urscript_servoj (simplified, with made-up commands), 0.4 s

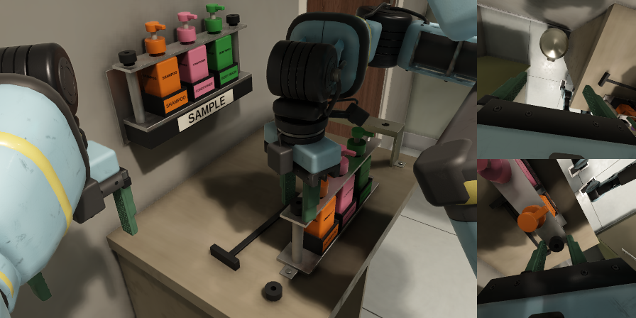R joints 128 5 -83 103 -82 96 -149, 390 54 927, 0 0 -100, -93 37 1, 39. L joints 140 56 -93 99 102 -100 44, 518 322 978, 0 0 -100, 0 -100 0, 110. Torso joints 328. Base. Camera 162 465 1309, 54 -65 -54, -79 -61 -6
right: servoj([2.2396, 0.0903, -1.4434, 1.8046, -1.4340, 1.6746, -2.6018])
right: rq_move(164)
left: servoj([2.4490, 0.9688, -1.6170, 1.7205, 1.7795, -1.7534, 0.7669])
left: rq_move(0)
set_torso([0.328])
set_base([0.000, 0.000, 0.0000])

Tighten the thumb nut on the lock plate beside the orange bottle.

right: servoj([2.2317, 0.0892, -1.4358, 1.8032, -1.4382, 1.6835, -2.7562])
right: rq_move(208)
